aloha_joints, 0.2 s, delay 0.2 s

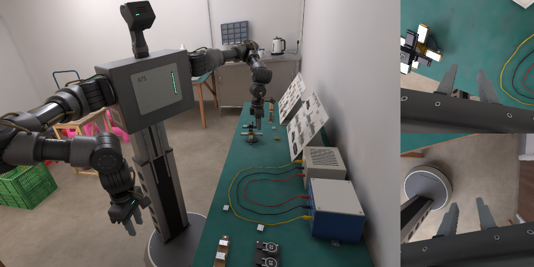R joints 97 51 -115 124 -71 -7 -54, 414 -332 217, 0 0 -100, 56 -83 0, 33. L joints 86 93 -114 130 -68 -17 -9, 249 504 174, 0 0 -100, 73 -68 0, 37. Torso joints 878. Base. Camera 979 -441 780, -72 52 -46, 64 76 -13
[1.506, 1.617, -1.992, 2.266, -1.181, -0.300, -0.162, 0.34, 1.690, 0.890, -2.009, 2.160, -1.236, -0.127, -0.938, 0.30, 0.878, 0.000, 0.000, 0.000]

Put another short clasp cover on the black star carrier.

[1.515, 1.302, -1.952, 2.189, -1.216, -0.258, 0.310, 0.34, 1.690, 0.892, -2.009, 2.161, -1.236, -0.126, -0.939, 0.30, 0.878, 0.000, 0.000, 0.000]
